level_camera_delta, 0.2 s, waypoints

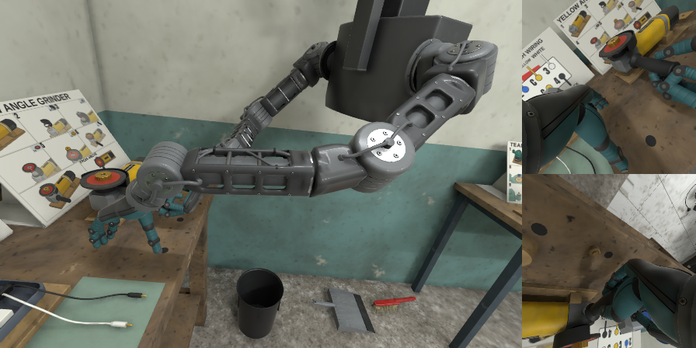R -233 354 544, -99 10 -5, 11 86 -50, 18, tips 15 27 124, 23 59 125, 5 61 126, -10 43 56. L -236 374 400, 1 100 0, 97 -1 -23, 96, tips 15 12 123, 21 -106 124, 4 -106 125, -13 -107 122. Base. Camera 427, 4 43 90, 99 -10 0

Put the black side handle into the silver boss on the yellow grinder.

R492512500500500500485t501521494i498491497m501490496r500499501 L500500500 B500500500
